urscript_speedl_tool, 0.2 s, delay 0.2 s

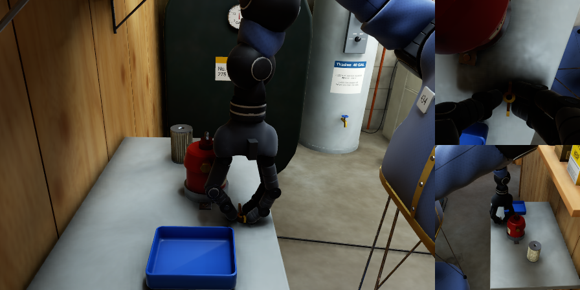R 51 365 529, -2 100 -5, 99 2 17, 12, tips 0 -18 176, 15 17 177, -15 17 177. Camera 389, 1 41 91, 100 -2 0

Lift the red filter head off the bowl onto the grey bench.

speedl(in_tool([0.000, 0.000, 0.000, 0.00, 0.00, 0.00]), a=5)
rq_move(204)
set_thumb([0.000, 0.000, 0.000])
set_index([0.000, 0.003, 0.005])
set_middle([0.000, 0.005, 0.005])
